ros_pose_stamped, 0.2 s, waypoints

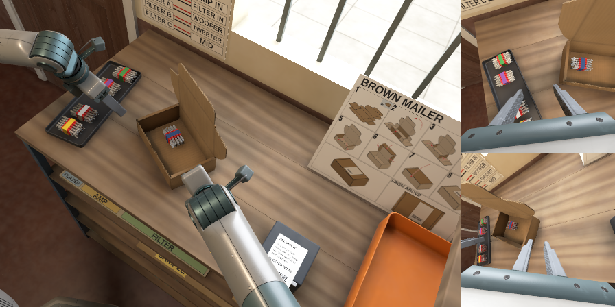R 586 48 122, 30 51 -81, 6 -85 -52, 30. L 535 425 93, 37 8 -92, 20 -98 0, 81. Base. Camera 334 -271 888, 40 39 -83, 79 -60 10
right_pose: {position: {x: 0.5862, y: 0.0481, z: 0.1220}, orientation: {x: -0.950, y: 0.010, z: -0.154, w: 0.271}}
right_gripper: {position: 0.0301}
left_pose: {position: {x: 0.5353, y: 0.4252, z: 0.0926}, orientation: {x: -0.976, y: -0.099, z: -0.193, w: 0.019}}
left_gripper: {position: 0.0809}
base: {forward: 0.0000, left: 0.0000, turn_left: 0.000}

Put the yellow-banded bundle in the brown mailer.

right_pose: {position: {x: 0.5863, y: 0.0480, z: 0.1219}, orientation: {x: -0.950, y: 0.010, z: -0.154, w: 0.271}}
left_pose: {position: {x: 0.4518, y: 0.4496, z: 0.0887}, orientation: {x: -0.962, y: -0.196, z: -0.186, w: 0.041}}
